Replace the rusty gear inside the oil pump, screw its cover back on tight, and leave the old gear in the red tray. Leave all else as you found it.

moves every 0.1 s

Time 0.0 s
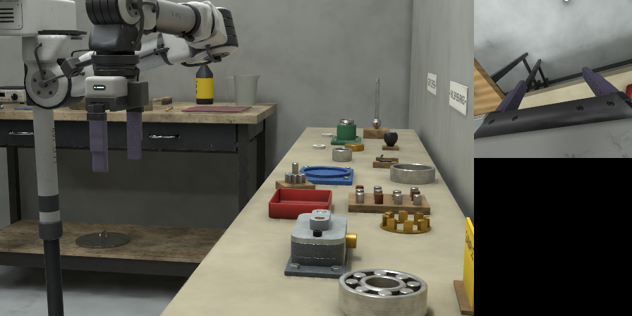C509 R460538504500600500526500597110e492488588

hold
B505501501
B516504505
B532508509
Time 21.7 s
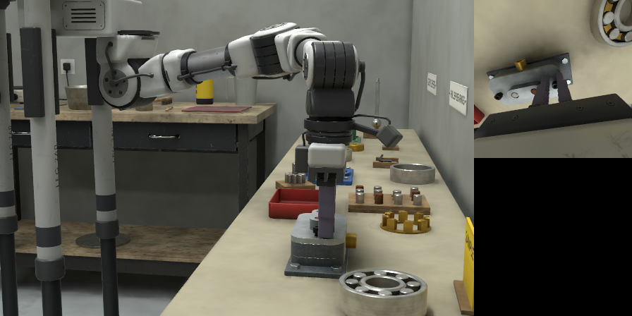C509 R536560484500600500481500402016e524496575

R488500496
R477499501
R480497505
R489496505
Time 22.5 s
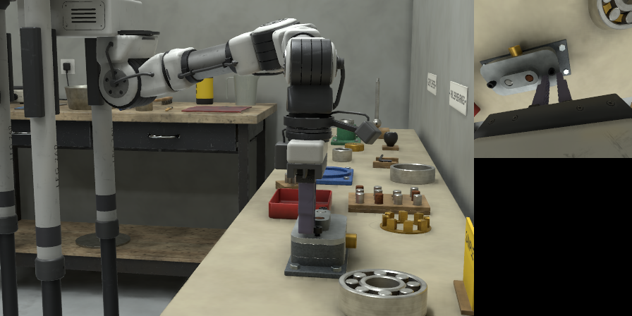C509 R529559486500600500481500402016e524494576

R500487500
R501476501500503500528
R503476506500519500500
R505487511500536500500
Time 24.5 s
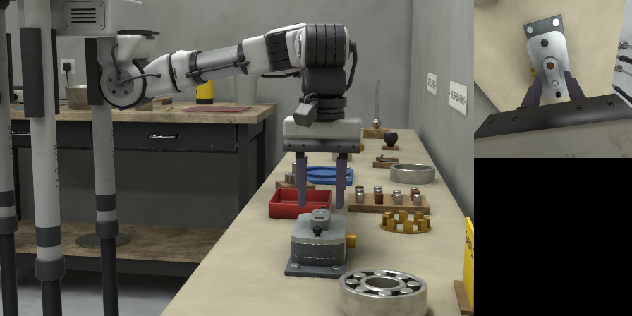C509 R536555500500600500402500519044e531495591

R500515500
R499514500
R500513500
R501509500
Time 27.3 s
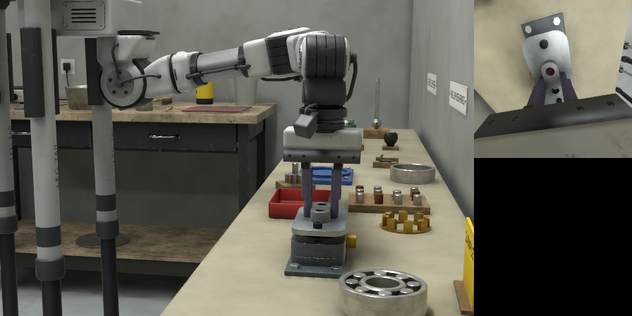C509 R536558500500600500402500519028e531497591

R497478501
R481476504
R464483507
R450491510
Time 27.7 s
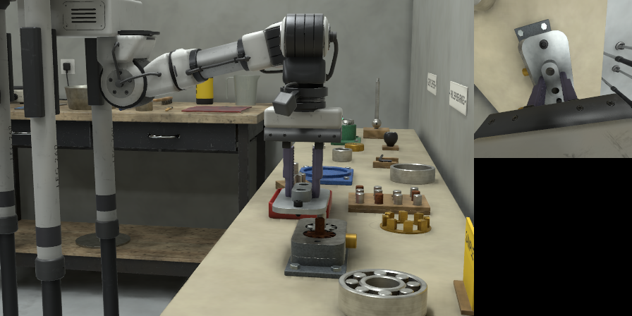C509 R526550502500600500402500519028e531492592

R447497511
R454509510
R467521507
R482533504
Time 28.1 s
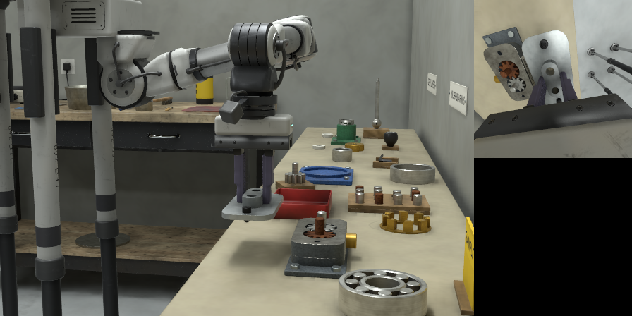C509 R510555505500600500402500519028e531491593

R493537501
R499533500
R500525500
R500515500
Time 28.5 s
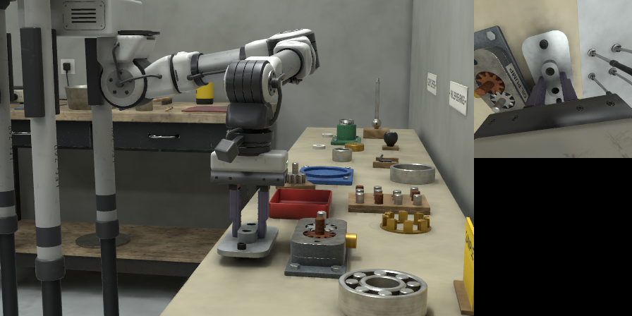C509 R509568505500600500402500519028e532497592

R500509500
R500506500
R500505500
hold
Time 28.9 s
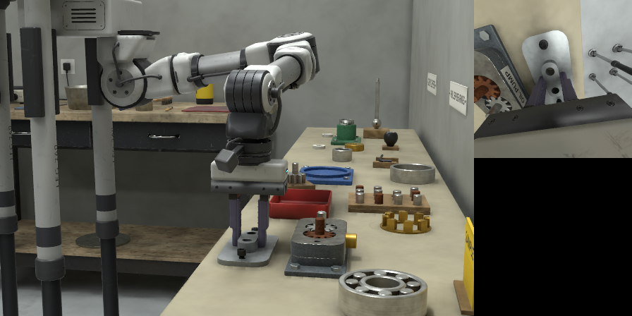C509 R509571505500600500402500519028e532499592

R500500500
hold
hold
R500500500500500500516
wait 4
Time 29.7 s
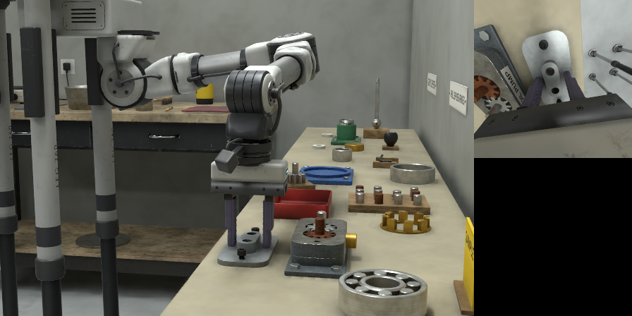C509 R509571505500600500402500519044e532499592

hold
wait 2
R500490500
R500477500
R501461500
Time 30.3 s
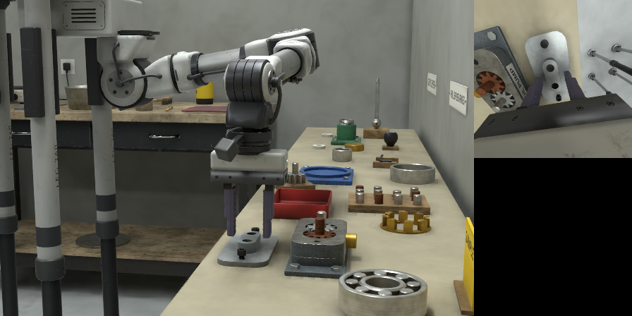C509 R509565505500600500402500519044e532497593

R505455499500500500486
R522465491
R540482483
R551495479
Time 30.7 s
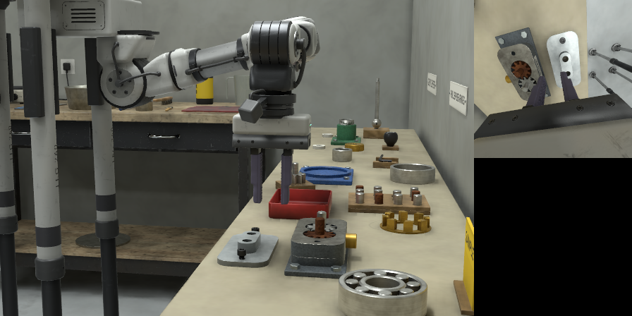C509 R520552501500600500402500519030e531492592

R549499480
R539500485
R527501489
R514501494
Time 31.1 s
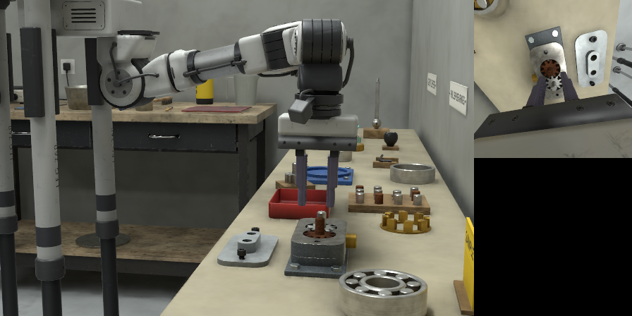C509 R534552495499600500402499519030e529494586

R505501498
hold
hold
R501507500
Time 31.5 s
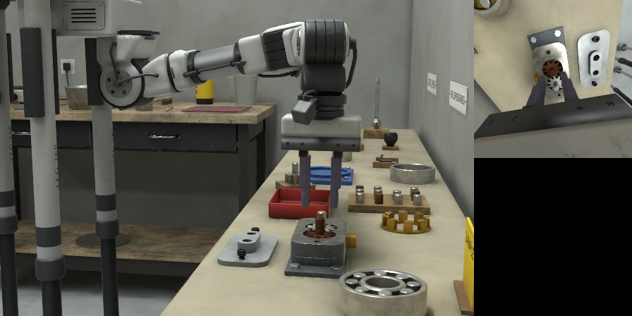C509 R534553495500600500402500519030e529495586

R501513499
R500517500
R500516500
R500516500
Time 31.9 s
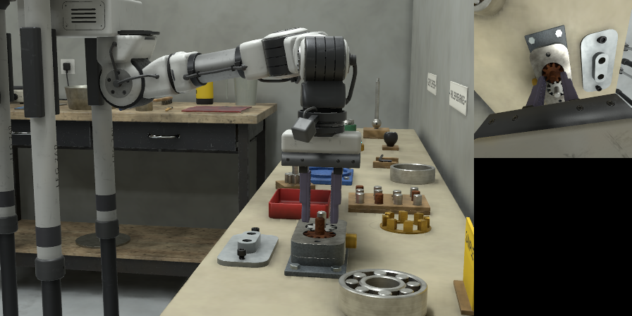C509 R535559495500600500402500519030e530497586

R500514500
hold
R500503500
R500500500
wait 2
R500500500500500500470
hold
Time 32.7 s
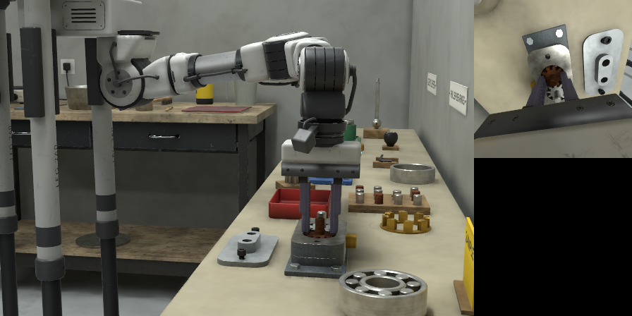C509 R535562495500600500402500519030e530499586

hold
hold
hold
hold
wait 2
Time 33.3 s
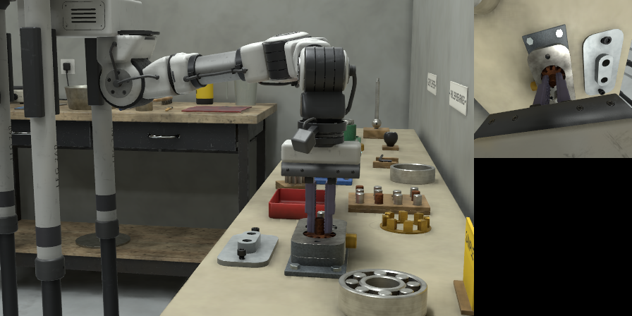C509 R535562495500600500402500519013e530499586

R500488500
R500475500
R500457500
R500447503
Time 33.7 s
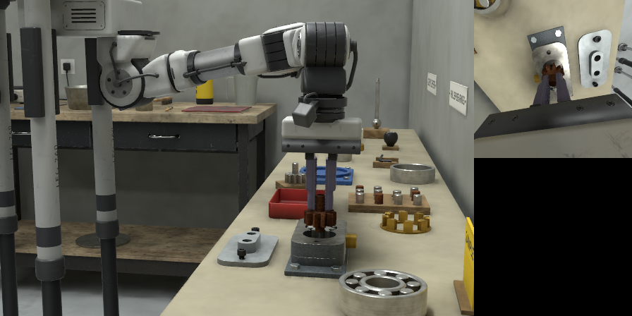C509 R535550495500600500402500519013e529495586

R500448514
R501458529
R501475545
R501490557
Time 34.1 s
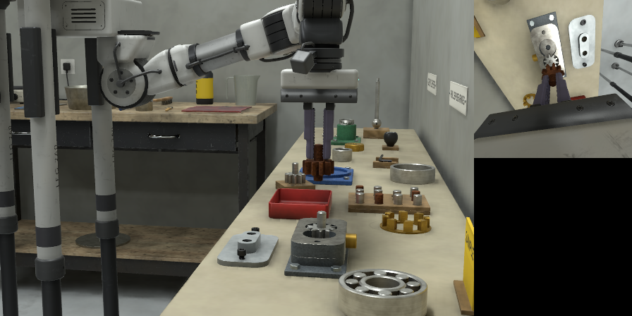C509 R535536508500600500402500519013e530486596

R501499563
R501501564
R501500563
R500500563
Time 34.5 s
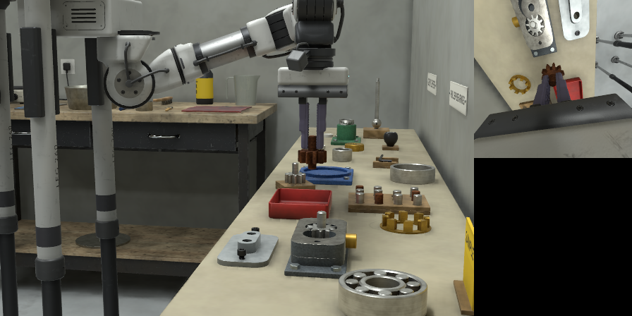C509 R536536534500600499402500519013e533484621

R500500563
R501501563
R501501563
R501502561e483510558
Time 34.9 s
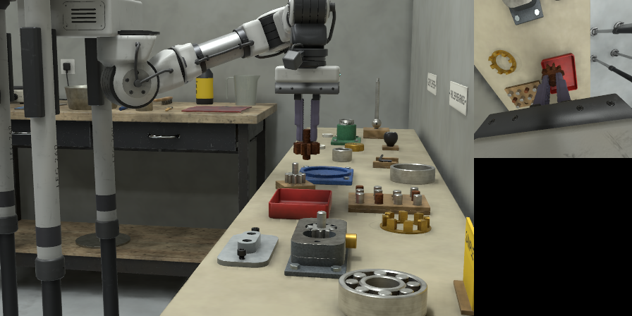C509 R536536559500600500402500519013e529484646

R501511555e482513552
R501521545e484516542
R500526527
R500524510
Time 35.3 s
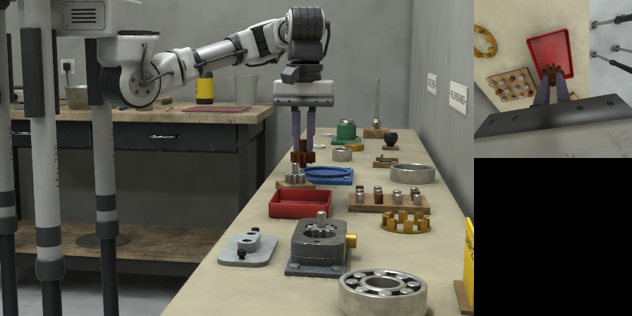C509 R536544574500600500402500519013e523490664

R500514501
R500505500
hold
hold
hold
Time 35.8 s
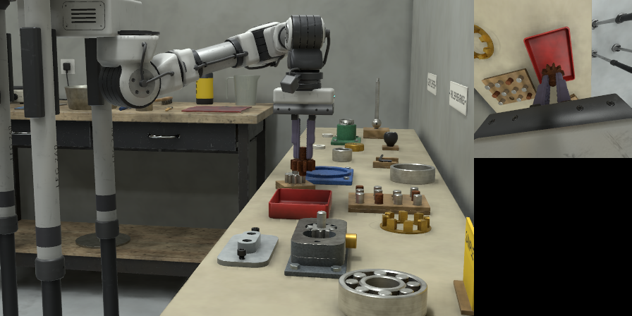C509 R536547575500600500402500519013e523492664

R498510498
R496520498
R496528498
R498529499500500499500
